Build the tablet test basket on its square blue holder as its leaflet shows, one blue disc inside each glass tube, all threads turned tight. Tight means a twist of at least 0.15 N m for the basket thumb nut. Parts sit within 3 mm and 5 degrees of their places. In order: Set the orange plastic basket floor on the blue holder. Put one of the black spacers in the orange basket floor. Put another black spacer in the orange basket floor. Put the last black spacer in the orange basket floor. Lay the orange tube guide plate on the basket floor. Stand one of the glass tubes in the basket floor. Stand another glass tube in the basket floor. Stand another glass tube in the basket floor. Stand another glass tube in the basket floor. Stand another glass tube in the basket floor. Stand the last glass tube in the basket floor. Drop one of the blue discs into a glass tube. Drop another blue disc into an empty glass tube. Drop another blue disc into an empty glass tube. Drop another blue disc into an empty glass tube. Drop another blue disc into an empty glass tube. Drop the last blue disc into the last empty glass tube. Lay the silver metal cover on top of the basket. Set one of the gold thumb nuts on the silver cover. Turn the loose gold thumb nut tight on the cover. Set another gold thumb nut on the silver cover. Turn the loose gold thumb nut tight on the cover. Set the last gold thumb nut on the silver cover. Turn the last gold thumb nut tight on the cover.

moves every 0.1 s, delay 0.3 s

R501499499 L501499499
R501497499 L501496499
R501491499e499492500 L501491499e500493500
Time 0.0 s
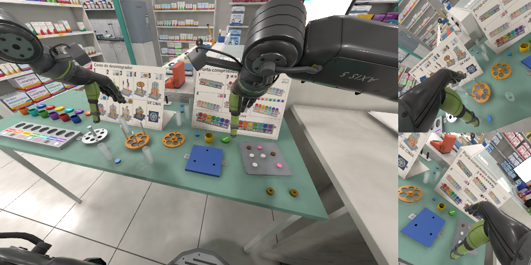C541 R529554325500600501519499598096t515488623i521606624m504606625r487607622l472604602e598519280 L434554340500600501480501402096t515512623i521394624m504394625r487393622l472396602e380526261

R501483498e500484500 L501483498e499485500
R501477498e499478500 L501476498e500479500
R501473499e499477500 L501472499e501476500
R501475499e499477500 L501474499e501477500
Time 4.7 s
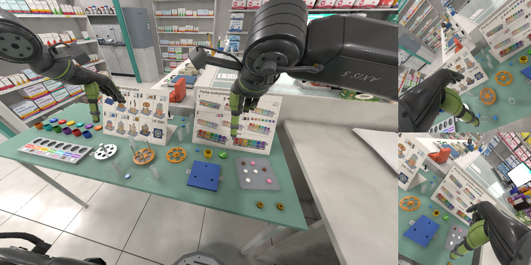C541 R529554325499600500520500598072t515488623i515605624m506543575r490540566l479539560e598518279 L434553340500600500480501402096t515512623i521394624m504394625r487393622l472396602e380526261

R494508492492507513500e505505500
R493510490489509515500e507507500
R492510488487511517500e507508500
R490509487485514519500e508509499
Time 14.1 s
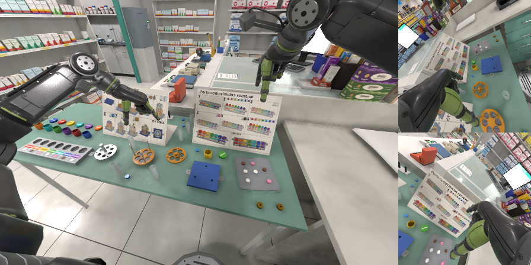C541 R553542349500600500519500598072t515488623i515605624m506543575r490540566l479539560e603520277 L450573353503600497403502478072t515512623i515395624m506457574r490460566l479461559e389551291

hold
hold
hold
L501499499
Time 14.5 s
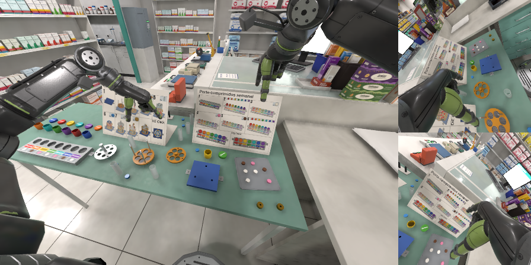C541 R553542349500600500519500598072t515488623i515605624m506543575r490540566l479539560e602520277 L452572354500600500401500484072t515512623i515395624m506457574r490460566l479461559e391548293

hold
L502498498
hold
L502498498
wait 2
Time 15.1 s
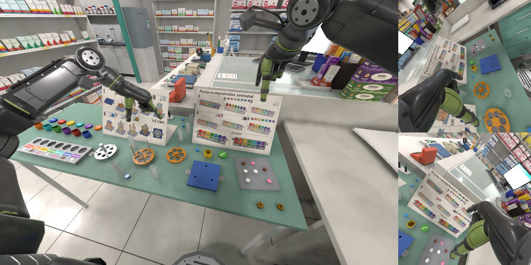C541 R553542349500600500519500598072t515488623i515605624m506543575r490540566l479539560e602520277 L452572354500600500401500484072t515512623i515395624m506457574r490460566l479461559e391548293

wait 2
L496506501500498500500t500499500i500501500
L490514503500496500500
L483523505500493500500
L479528506500491500500
L478532507500490500500
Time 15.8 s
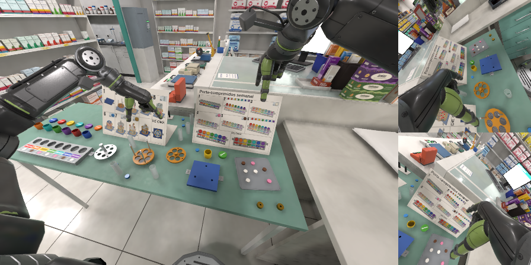C541 R553542349500600500519500598072t515488623i515605624m506543575r490540566l479539560e602520277 L451573354500600500401500483071t515512623i515395624m506457574r490460566l479461559e391548293

L477533508500490500500
L477533508501490500500
L479531507501490500500
L483527504500492500500
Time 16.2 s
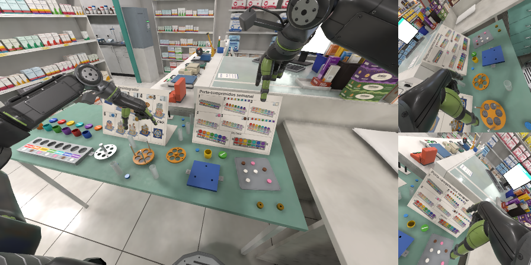C541 R553542349500600500519500598072t515488623i515605624m506543575r490540566l479539560e603520277 L443585357500600500404500471070t515511623i515396624m506457574r490460566l479461559e387552288

L487522502500494500500
L492516501501496500500
L497510500
L500504498
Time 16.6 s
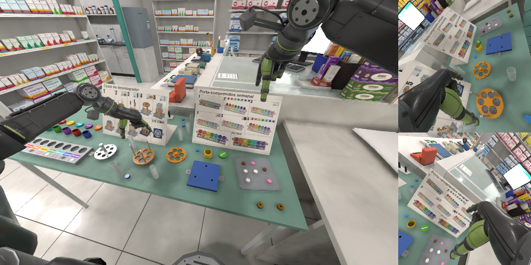C541 R553542349500600500519500598072t515488623i515605624m506543575r490540566l479539560e603521277 L434599361500600499409500458070t515511623i515396624m506457574r490460566l479461559e384556284

hold
hold
hold
hold
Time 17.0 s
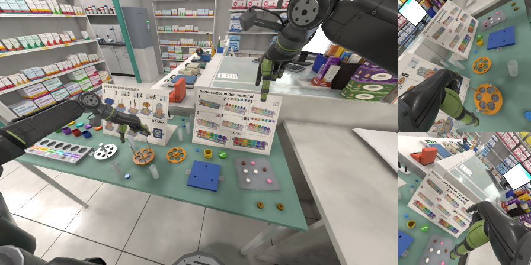C541 R553542349500600500519500598072t515488623i515605624m506543575r490540566l479539560e603521277 L431604361501600500411501455070t515511623i515396624m506457574r490460566l479461559e384558283

hold
hold
L501498499
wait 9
L500500499500499500500
L500503499e500498500
L500510499501499500500e500499500
L500515499
L501518498
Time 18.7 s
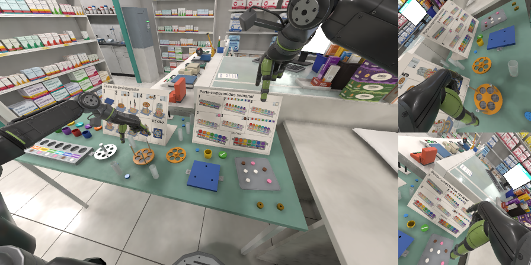C541 R553542349500600500519500598072t515488623i515605624m506543575r490540566l479539560e603521277 L431604362501600500411501454070t515511623i515396624m506457574r490460566l479461559e384558283

L501516498
L501512498
L501508499
hold
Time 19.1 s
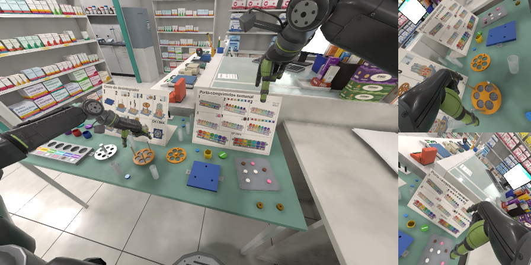C541 R553542349500600500519500598072t515488623i515605624m506543575r490540566l479539560e603521277 L431612362501600501411501454070t515511623i515396624m506457574r490460566l479461559e383559282

hold
Lt500490502i500509502
Lt500483502i500518502
Lt500485501i500516501
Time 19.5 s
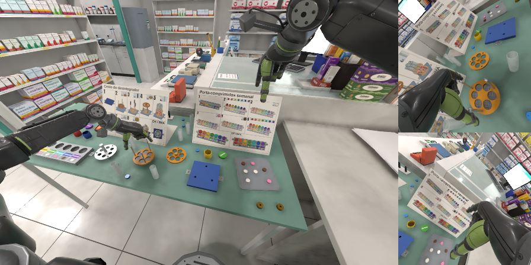C541 R553542349500600500519500598072t515488623i515605624m506543575r490540566l479539560e603521277 L431615362501600501411501454070t515511623i515396624m506457574r490460566l479461559e384560283

Lt500495500i500503500
Lt500496501i500504501m500500499r500500499l500500499
Lt500489502i500512502m500500497r500500497l500500497
Lt501484502i501517502l501500497
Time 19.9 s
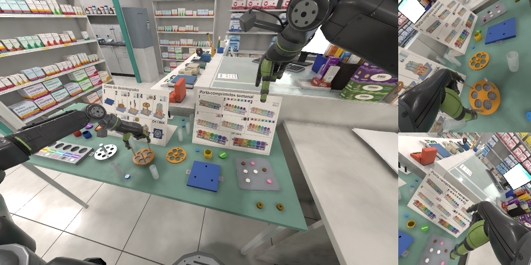C541 R553542349500600500519500598072t515488623i515605624m506543575r490540566l479539560e603521277 L431615362501600501411501454054t515500624i515407625m506457574r490460566l479461559e384560282

Lm500500497r500500497
Lt501483500i501517500m501500497r500500497l501499498
Lm501500497l500500498
Lm500500497r500500497l500500498
Lm500500497r500500497l500500498
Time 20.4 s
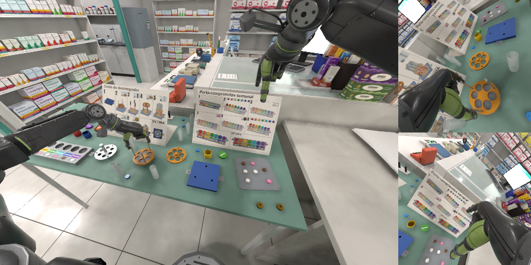C541 R553542349500600500519500598072t515488623i515605624m506543575r490540566l479539560e603521277 L431615362501600501411501454053t515500625i515408626m506457571r490460563l479461557e383560282

hold
L501496499t500483501m500500497r500499497l500499498
L503489499
L511482499500499500500
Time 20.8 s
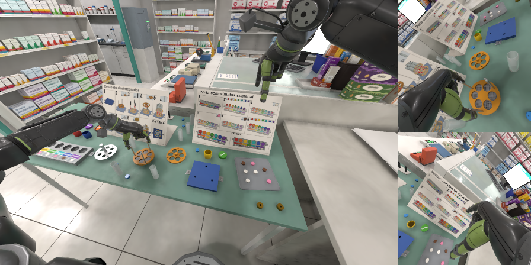C541 R553542349500600500519500598072t515488623i515605624m506543575r490540566l479539560e603521277 L431615362501600501411501454053t515500625i515408626m506457567r490460559l479460554e384560282

L526480499500498500500m500499498r499499499l500499499
L539481497499496500500
L547484494500495500500
L548488489500494500500m500499499r500498499e507495511
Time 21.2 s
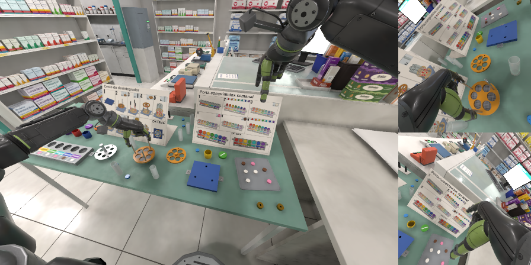C541 R553542349500600500519500598072t515488623i515605624m506543575r490540566l479539560e603521277 L434611362501600501412501453053t515500625i515408626m506457565r490459557l479459552e384559283

L548489484500494500500e508493512
L546490481500494500500
L547494479500493500500
L546498478500493500500
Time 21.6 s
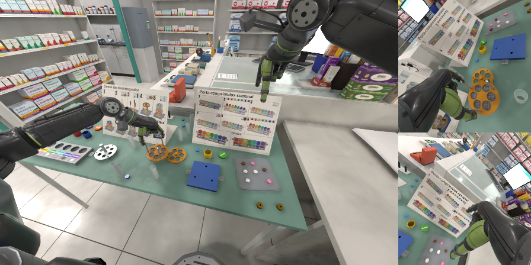C541 R553542349500600500519500598072t515488623i515605624m506543575r490540566l479539560e603521277 L453605359500600500416500446053t515500625i515408626m506455563r490458556l478459551e386557287

L547500477500494499500
L547502478500494499500
L546503478500494500500e522498523
L546502478500494500500
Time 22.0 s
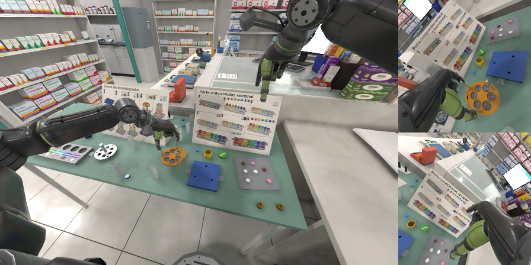C541 R553542349500600500519500598072t515488623i515605624m506543575r490540566l479539560e603521277 L473603350500600500421500439054t515500625i515408626m506455562r490457556l478459551e390556292

L544500479500494499500
L540501480500494499500
L533503483500495500500
L524506487500497500500
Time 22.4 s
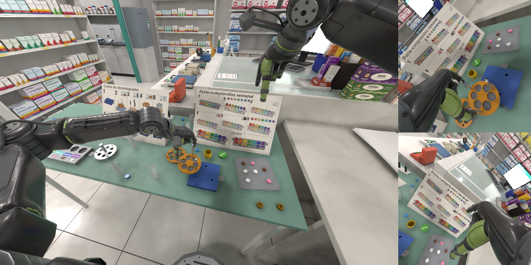C541 R553542349500600500519500598072t515488623i515605624m506543575r490540566l479539560e602521277 L493605341500600500427501432054t515500625i515408626m506455562r490457556l478459551e400555302

L514507492
L506506496500499500500
L501503498
L500501499
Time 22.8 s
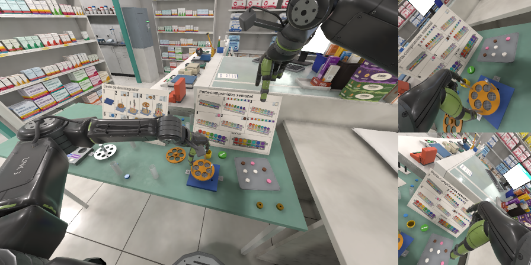C541 R553542349500600500519500598072t515488623i515605624m506543575r490540566l479539560e602520277 L505607335501600500431501428054t515500625i515408626m506455562r490457556l478459551e410557310

hold
hold
hold
hold
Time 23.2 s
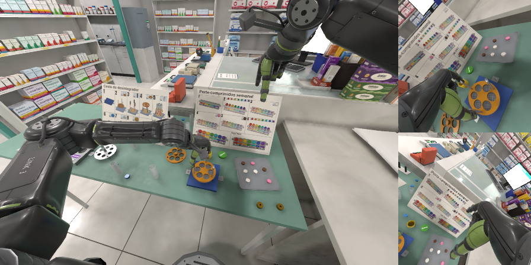C541 R553542349500600500519500598072t515488623i515605624m506543575r490540566l479539560e602520277 L506609335501600500432500427054t515500625i515408626m506455562r490457556l478459551e412559310

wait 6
L500499499499500499500
L500500500498499498500
L499502501498499497500
L499503501
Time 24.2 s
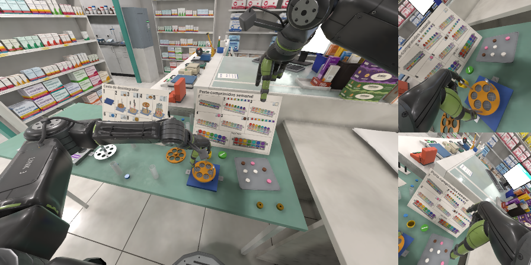C541 R553542349500600500519500598072t515488623i515605624m506543575r490540566l479539560e602521277 L506609335501600500431500427054t515500625i515408626m506455562r490457556l478459551e412559310

L499504500
L500505499
L501505498
L501504499
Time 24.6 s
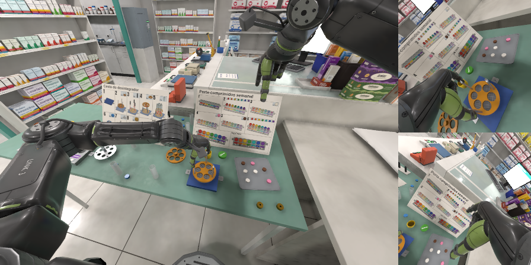C541 R553542349500600500519500598072t515488623i515605624m506543575r490540566l479539560e602521277 L506610335504600498432501427054t515500625i515408626m506455562r490457556l478459551e411560310

L500504499t502484501i501515501
L500503499t501492501i500507501
Lt500501500i500499500e502497501
Lt500503500i500498500
